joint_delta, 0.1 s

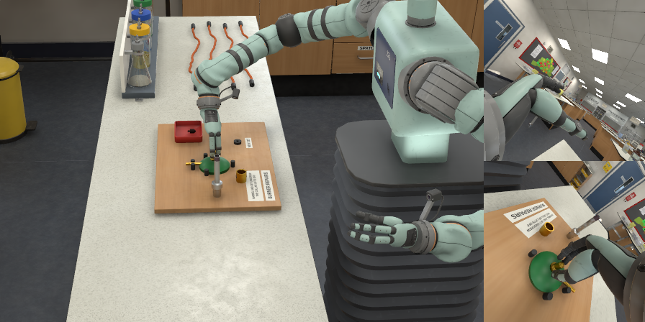R joints 50 52 -59 82 122 -68 -47, 469 -190 67, 0 -1 -100, 0 100 -1, 21, tips 13 23 105, 20 56 105, 5 56 105. L joints -54 28 30 129 37 25 77, 233 484 292, 92 -36 11, -32 -90 -30, 81, tips 13 10 103, 18 -89 104, 3 -89 105. Torso joints 325. Base. Camera 556 1698 1145, -7 -86 -51, -100 8 1

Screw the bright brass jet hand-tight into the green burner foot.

R553427492368631273321501t500500500i500500500m500500500 L500500500499500501500500 B500500500
